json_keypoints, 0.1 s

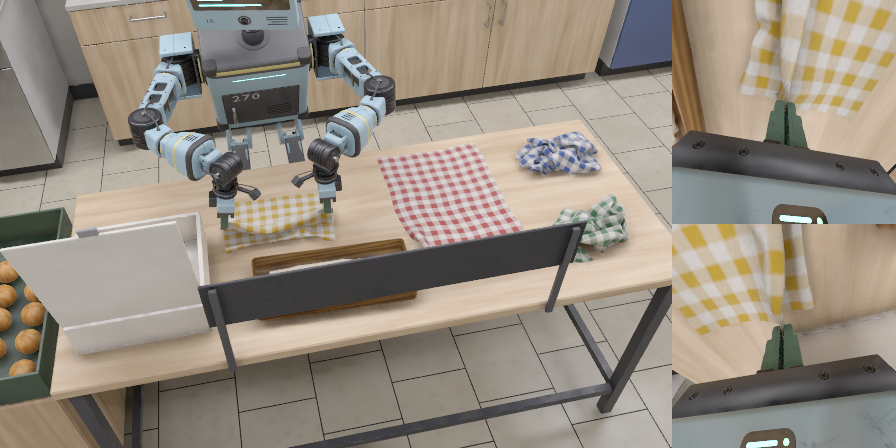R 616 -176 76, 0 -18 -98, 100 -4 1, 3. L 615 131 70, 0 0 -100, -100 9 0, 2. Base. Camera 1962 -65 1386, -69 11 -71, 19 98 -3
{"right": {"points": [616.5, -153.6, 194.3, 604.9, -175.3, 76.3, 627.5, -176.2, 76.4]}, "left": {"points": [615.6, 130.8, 190.4, 604.2, 131.8, 70.4, 626.5, 129.9, 70.4]}, "base": [0.0, 0.0, 0.000]}

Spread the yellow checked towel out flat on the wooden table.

{"right": {"points": [607.6, -159.2, 206.4, 597.3, -174.8, 87.4, 617.3, -175.4, 87.5]}, "left": {"points": [606.5, 131.1, 203.4, 595.6, 131.9, 83.4, 617.0, 130.4, 83.4]}, "base": [0.0, 0.1, 0.000]}
